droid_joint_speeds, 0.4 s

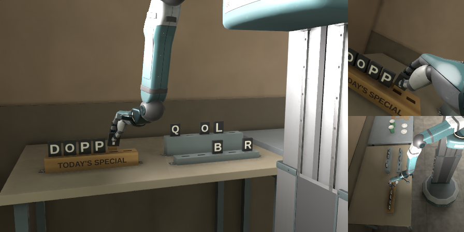R joints 69 92 77 -57 20, 314 -592 910, 38 -41 -83, 4 -89 46, 5, tips 15 36 124, 21 57 125, 3 56 125. Torso joints 935. Base. Camera 453 587 1153, -29 -95 -14, -96 29 0

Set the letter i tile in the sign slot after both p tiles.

[0.01, -0.04, -0.01, 0.24, -0.01, 1.00, 0.000, 0.000, 0.000, 0.000, 0.000, 0.000, 0.000, 0.000, 0.000, 0.000, 0.000, 0.000, 0.000]
